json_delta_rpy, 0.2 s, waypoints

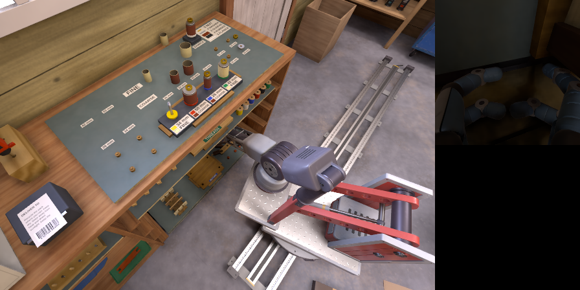R 996 -262 50, 41 17 -90, 26 92 29, 55, tips 19 -14 136, 18 57 147, -18 11 108, -18 -11 108. Base. Camera 359 438 1444, 21 -45 -87, -90 -43 1

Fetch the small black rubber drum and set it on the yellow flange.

{"arm": {"position": {"x": -0.3, "y": -2.8, "z": -4.2}, "rotation": {"roll": -3.1, "pitch": 0.6, "yaw": 0.5}, "index": {"index_x": 0.0, "index_y": -0.8, "index_z": 0.0}, "middle": {"middle_x": 0.0, "middle_y": -0.1, "middle_z": -0.2}, "ring": {"ring_x": 0.0, "ring_y": 0.0, "ring_z": -0.1}}}
